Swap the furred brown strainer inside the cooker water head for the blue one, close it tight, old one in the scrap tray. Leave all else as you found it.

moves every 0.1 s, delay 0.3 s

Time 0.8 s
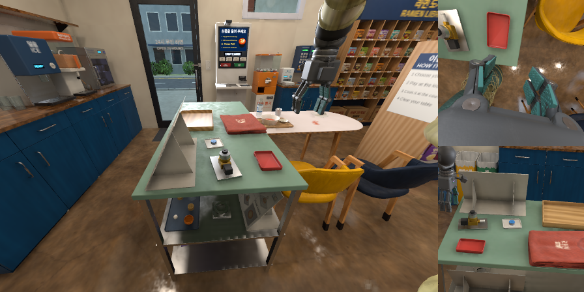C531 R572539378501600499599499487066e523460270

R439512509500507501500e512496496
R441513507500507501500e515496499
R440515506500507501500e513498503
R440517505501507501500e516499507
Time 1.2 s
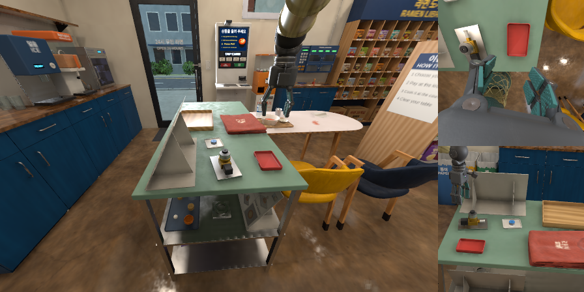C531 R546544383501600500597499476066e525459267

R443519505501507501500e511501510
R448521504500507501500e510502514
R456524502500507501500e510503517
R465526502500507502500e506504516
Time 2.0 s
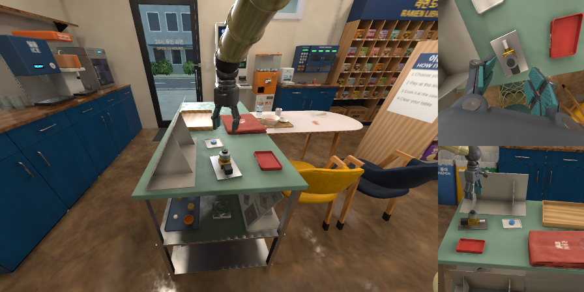C531 R505562387500600500590499457066e531461277

R500508500e500501502
R500503500
hold
hold
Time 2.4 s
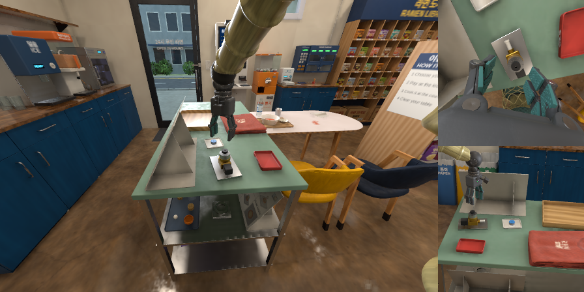C531 R504569387500600500589500455067e532462280

R500500499500503500480
R503503496500517500500e494499495
R506508493500532500500e492499493
R506515493500544500500e475502492
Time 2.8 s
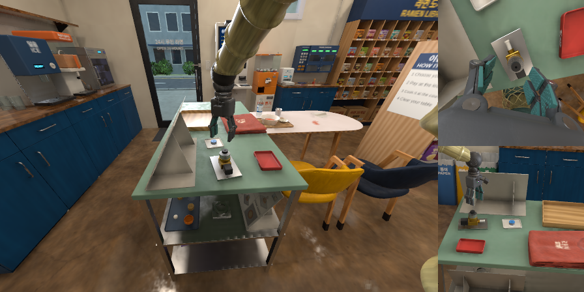C531 R504569386500600500588500453062e531462279

R505520495500552500500e462507493
R502520497500551499500e473507498
R501517499500547499500e491504504
R502515500500545500500e499502506
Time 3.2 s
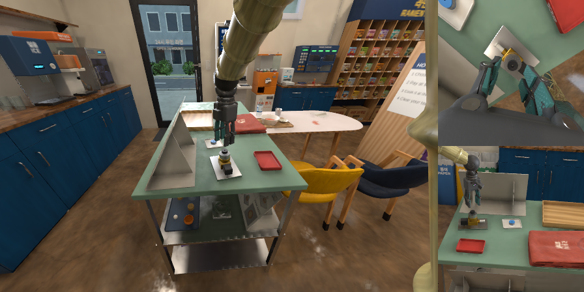C531 R506575384500600500545500411046e521463277

R501513500500544501500e501502506
R499511499500541500500e504501505
R500508499500527500500e507500505
R501506500500511500500e508500505
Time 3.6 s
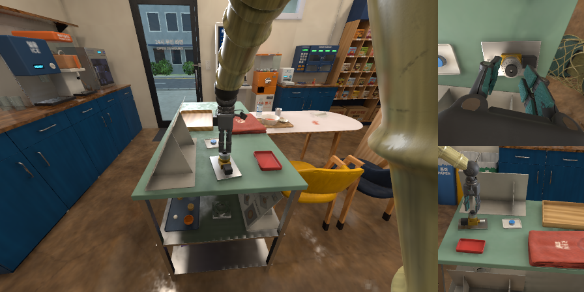C531 R507582384500600500477500403046e519465279

R500503500500503500500e506500503
hold
hold
hold
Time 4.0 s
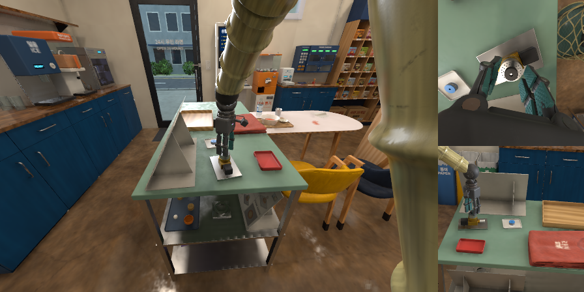C531 R507585383500600500454500411046e522465281

R500500500500499500469e505499501
R500500499500495500500e513497503
R500499499500475500500e531496508
R500500500500453500500
R500500500500442500500
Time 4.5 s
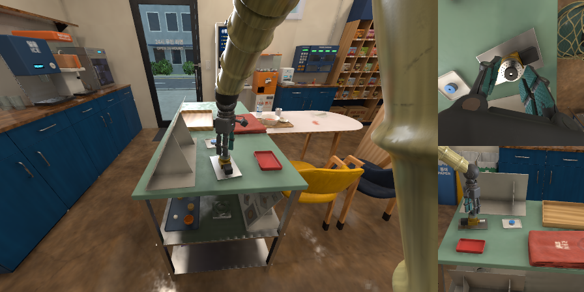C531 R507585383500600500455500411035e525464281

R501499500500440500500e558502519
R500499500500440501490
R501499500500440501500
R500499500500440501500e555513523
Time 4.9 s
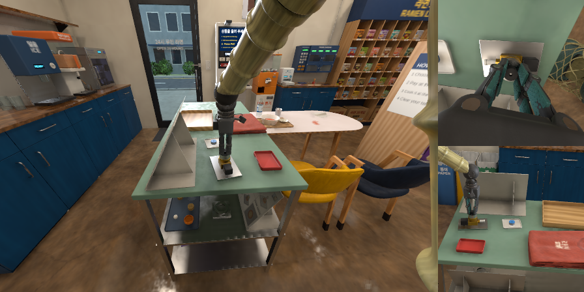C531 R507585383501600500522500402023e545463288

R500499500500441500500
R501499501499441500500e550520524
R501499501499441500500
R501499501499441500500e545526524
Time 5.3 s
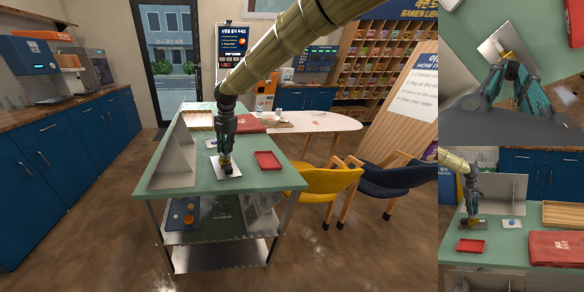C531 R507585383501600501590500457023e568468296

R500499501500441500500
R500499501500440500500
R500499501500441500500e534529521
R500499501500441500500
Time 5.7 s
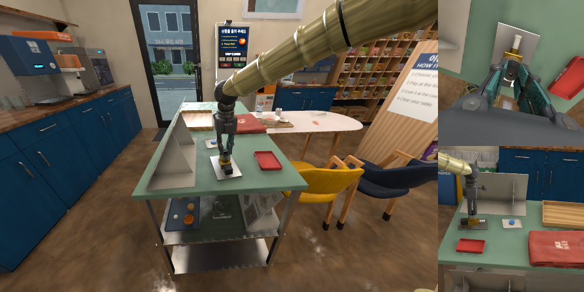C531 R506585383501600500590499543023e586479306

R500499501499441500500
R500499500499442500500e525529519
R500499500500443500500
R500499500500443501500
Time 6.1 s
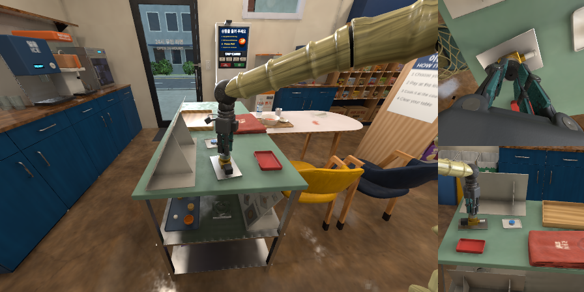C531 R506584383500600500523500597023e599490314

R500499500500443500500e517528515
R500499500500444500500
R501499500500445500500
R501499500500446500500e511523512
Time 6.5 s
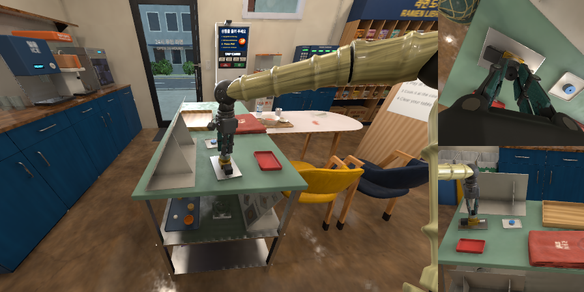C531 R506585383500600500441500581023e607502321

R501499500500446499500
R501499500500456499500e506518509
R501500500500477499500
R501500500500493499515
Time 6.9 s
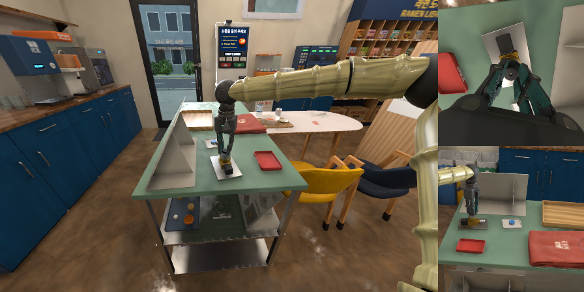C531 R506584383500600500401500511023e612512326

R501500500500501499500
R500500500500513500500
R498500499500533500500
R498499499499548500500e491481491
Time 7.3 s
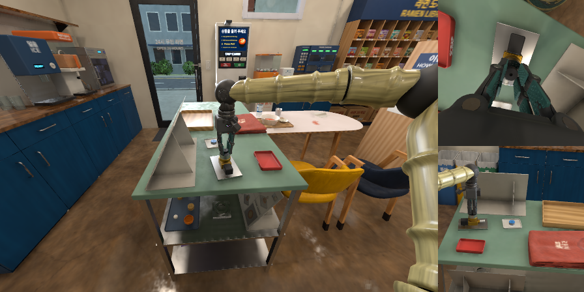C531 R507584383500600500402500480031e613515327

R498499499499554500500
R500500500500554500500e489478489
R500499500500555500500
R499499499500556500500e486476487
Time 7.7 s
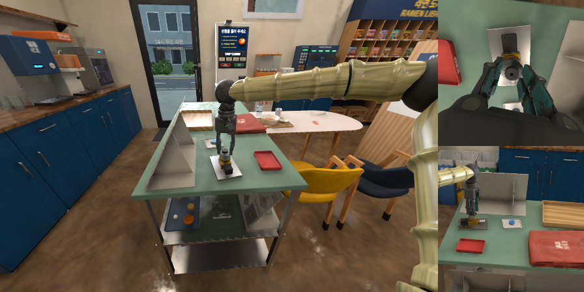C531 R506584383500600500406500533038e610507324

R499499500500557500500
R499500500500557500500e483475486
R500499500500558500500
R500499500500558500500
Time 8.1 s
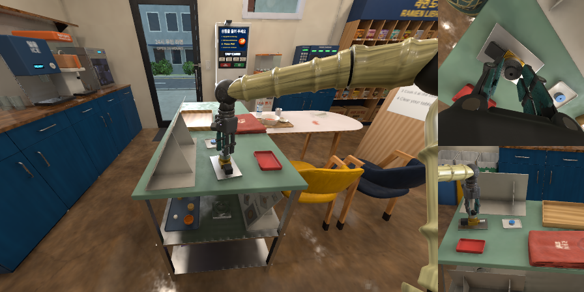C531 R506584383500600500461500592038e604497318

R499499500500559500500e474473481
R499499500500559500500
R500500500500560500500e469474480
R500499500500560500500
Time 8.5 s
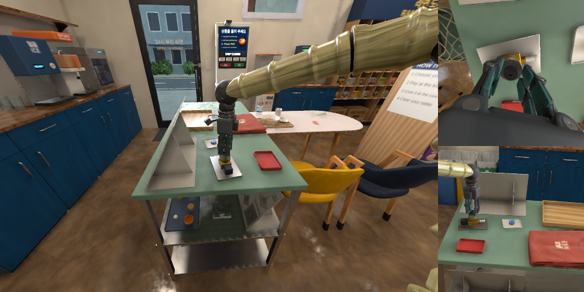C531 R506584384500600500545500589038e594485311

R500499499500559500500
R500499499500559500500e459476478
R500500499500559500500
R500500500500559500500e454482479
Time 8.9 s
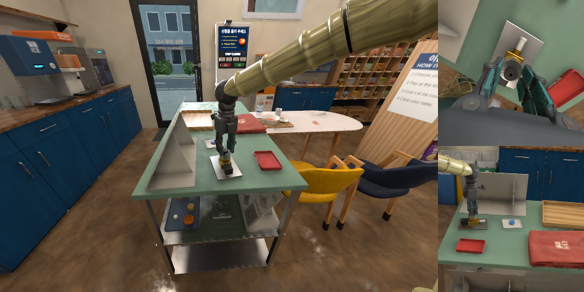C531 R507584384500600500598500520038e578473301

R499500500500559500500
R499499499500559500500
R500500499500559500500e448492480
R500500499500559500500
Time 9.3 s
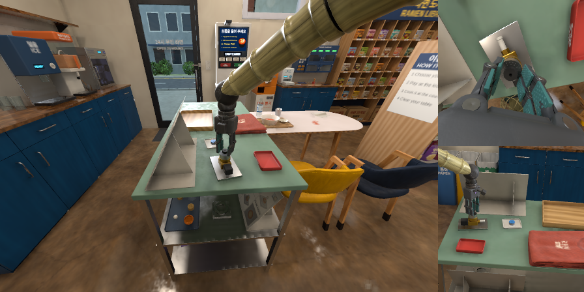C531 R507585384500600500577500436038e558466292

R500500499499559500500e446499482
R499499499499557500500
R499499500500539500500
R499500500500516500500
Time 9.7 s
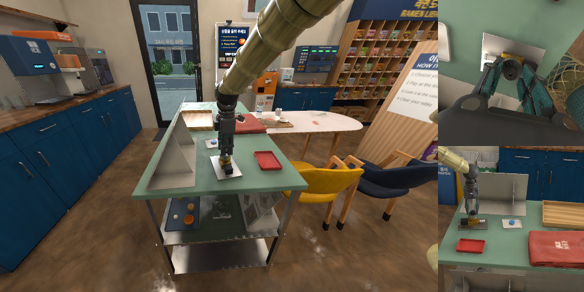C531 R507584383500600500498500400038e535463284

R501501500500503500500
hold
R499500500500499499478e503499501
Re507499502
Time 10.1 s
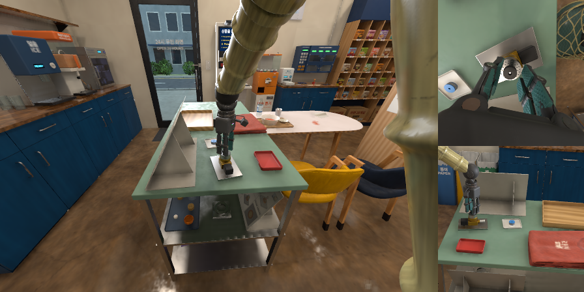C531 R507584383500600500453500412038e525464281

R500500500500497500500
R500500499500479500500e527497507
R500500499500456500500
R500500499500443501500
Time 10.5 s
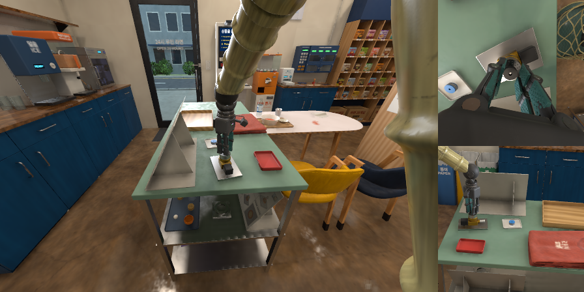C531 R507584383500600500454500411023e527464282

R500500499500440500490e557504519
R500500500500439500500
R500500500499440501500
R500500500499440501500e555515524
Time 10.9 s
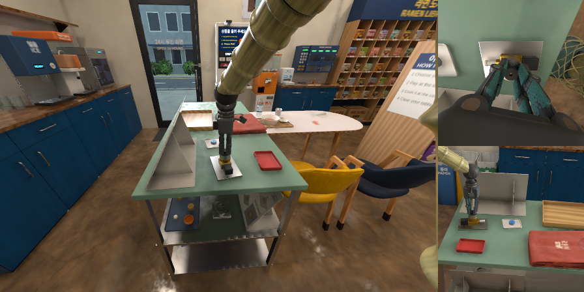C531 R507584383501600500517500401023e548464288

R500500500499440500500
R500500500499440500500e550522525
R500500501499440500500
R500500501499441500500e543527524
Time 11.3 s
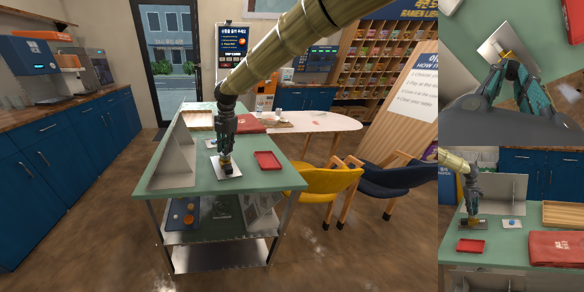C531 R507584383501600501588500452023e570469297

R500500501500441501500
R500500501500441501500
R500500501500440500500e533530522
R500500501500441500500
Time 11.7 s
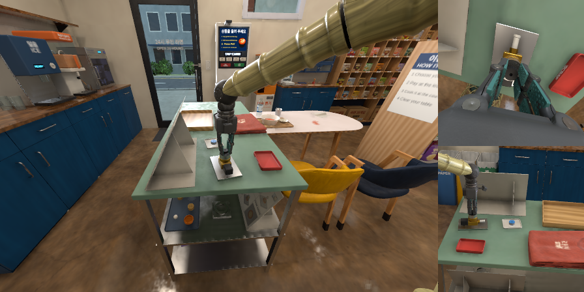C531 R507584383501600500592499539023e588480307

R500500501500443500500
R500500500500443500500e523529518
R500500500500443500500
R500500500499444500500
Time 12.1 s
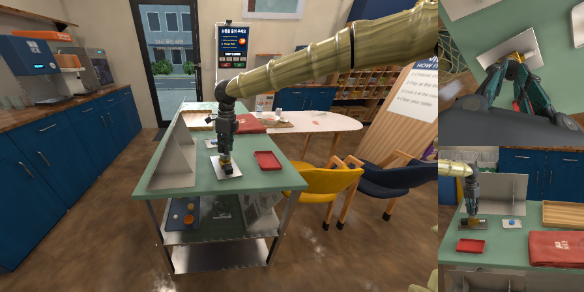C531 R506584383500600500528500596023e600491315

R500500500499445500500e515526515
R500500500500446500500
R500500500500446500500e512525513
R500500500500446499500
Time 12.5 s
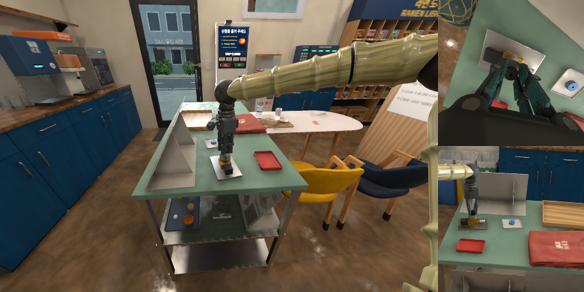C531 R506584383500600500447500585023e608503321

R501500500500446499500e509522511
R501500500500449499500
R501500500500468499500
R501500500500488499515
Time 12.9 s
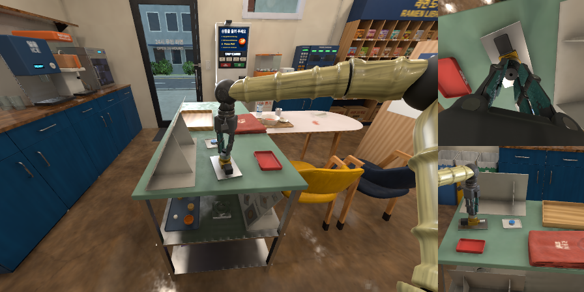C531 R506584383500600500402500519023e613513326

R501500500500499499500
R501500500500507499500
R499500499500525500500e496492497
R498500499500544500500
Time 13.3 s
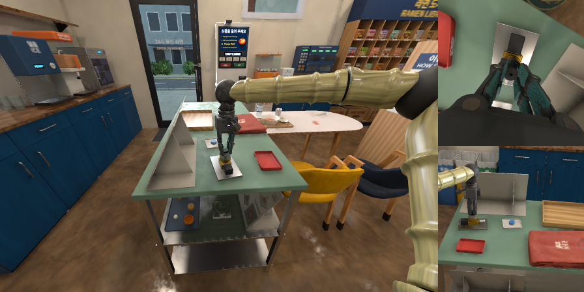C531 R507584383500600500402500480028e614516328

R499500499500552500500e491480491
R498499500500554500500
R499499500500555500500e489479489
R499499500500556501500
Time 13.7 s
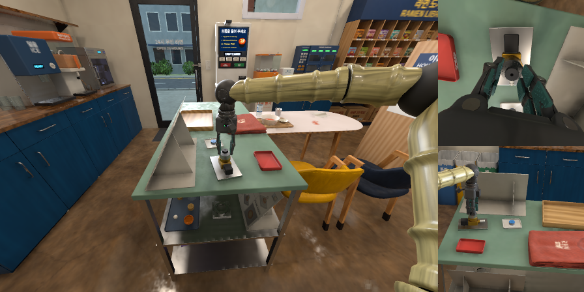C531 R506584383500600500403500525038e611510325

R500500500500556501500
R500499500500556500500e484475486
R499499500500557500500
R500500500500557500500e480474485
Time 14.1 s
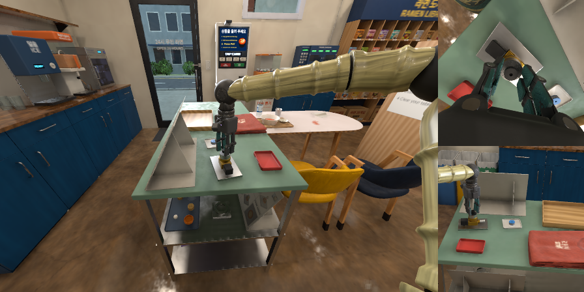C531 R506584383500600500453500588038e606499319

R500499500500557500500
R500499500500558500500e475474482
R499499500500559500500
R500499500500559500500e469473480
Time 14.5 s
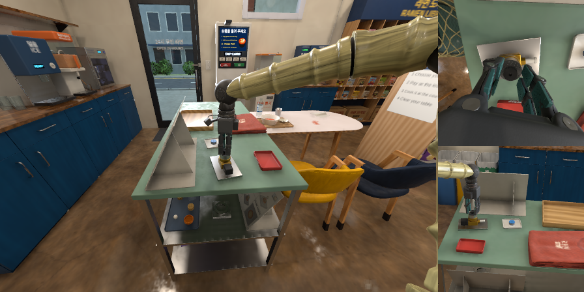C531 R506585384500600500536500593038e597488313

R500499500500559500500
R500500499500559500500e463475479
R499500499500559500500
R499499499500559500500
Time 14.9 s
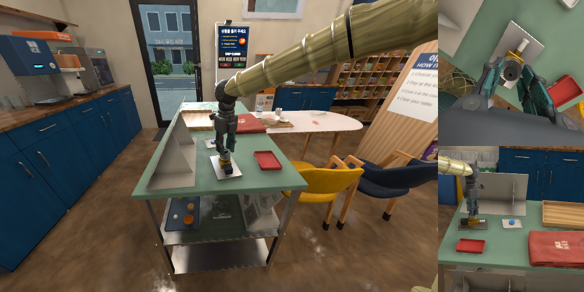C531 R507584384500600500595500531038e584477304

R500499499500559500500e454481478
R500500499500559500500
R500500500500559500500e450488479
R499500500500560500500
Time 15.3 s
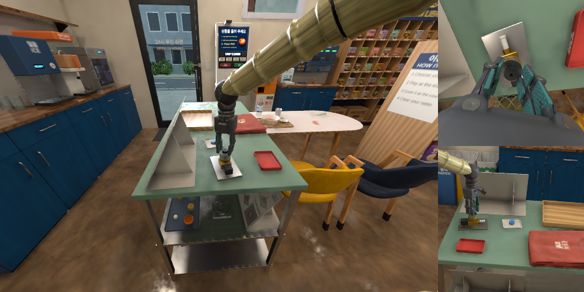C531 R507584384500600500584500445038e565467295

R499499499500560500500e447494481
R499499499500559500500
R500500499500550500500
R500500500500527500500
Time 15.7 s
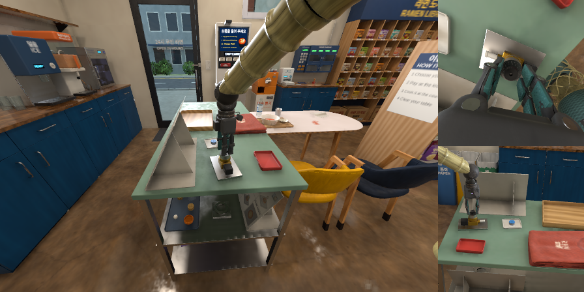C531 R507584383500600500509500400038e542463286

hold
hold
hold
R499500499500499500478
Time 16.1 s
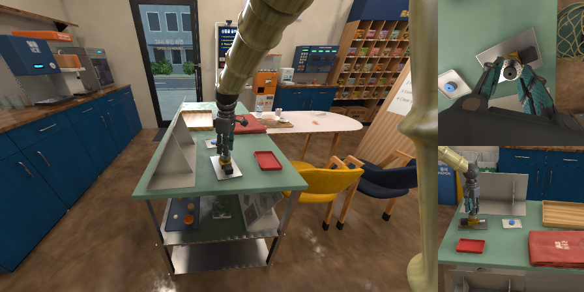C531 R507584383500600500453500412038e530463282

R500500500500495500500
R501500500500474500500e525499508
R500500499500452499500e546500515
R500500500500442500500
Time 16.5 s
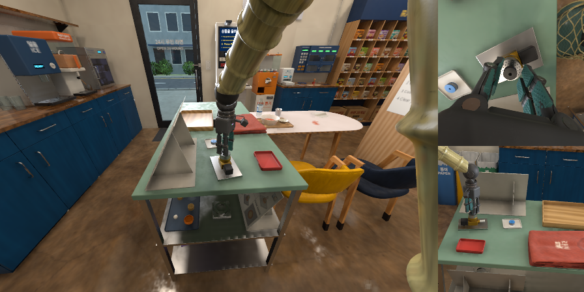C531 R507584383500600500455500411030e530463283

R500500500500440500500
R500500500500440500490e556509522
R500500500499440500500
R501500501499440501500
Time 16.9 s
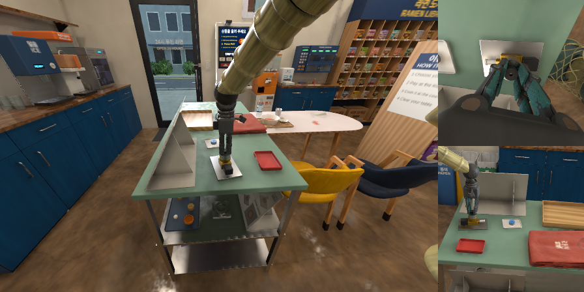C531 R507584383501600500522500402023e550464289

R500500501499441500500e551521524
R500500501500441500500
R500500501500440501500
R500500501500440500500e542527524
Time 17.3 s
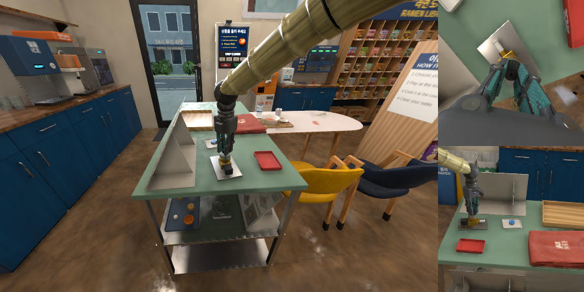C531 R507584383501600500590500457023e573471299

R500500501500441500500
R500500501499441500500
R500500501499441500500e531530521
R500500501500441500500
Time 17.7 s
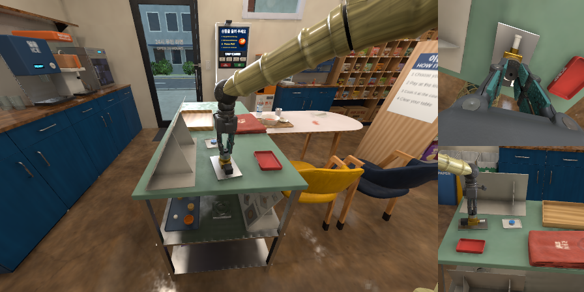C531 R506584383501600500590499543023e590481308

R500500501500442501500e526530519
R500500501499443500500
R500500501500444500500e519528516
R500500501500445500500
